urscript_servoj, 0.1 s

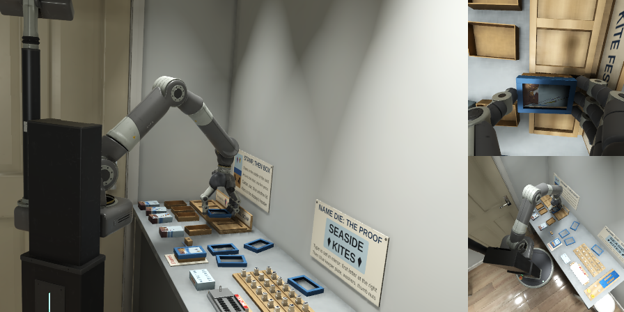R joints 32 39 5 93 -15 58 5, 583 -260 65, 0 7 -100, 67 -74 -5, 97, tips 0 -61 176, 30 59 178, 0 59 178, -30 59 178. Torso joints 773. Base. Camera -1189 -888 658, 94 30 -18, 32 -94 7
servoj([0.5561, 0.6813, 0.0903, 1.6251, -0.2659, 1.0129, 0.0804])
rq_move(93)
set_thumb([0.000, -0.061, 0.176])
set_index([0.030, 0.059, 0.178])
set_middle([0.000, 0.059, 0.178])
set_ring([-0.030, 0.059, 0.178])
set_torso([0.773])
set_base([0.000, 0.000, 0.0000])

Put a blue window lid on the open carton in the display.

servoj([0.5557, 0.6870, 0.0897, 1.6229, -0.2646, 1.0077, 0.0819])
rq_move(118)
set_thumb([0.000, -0.055, 0.176])
set_index([0.030, 0.056, 0.178])
set_middle([0.000, 0.057, 0.178])
set_ring([-0.030, 0.056, 0.178])
set_base([0.000, 0.000, 0.0004])
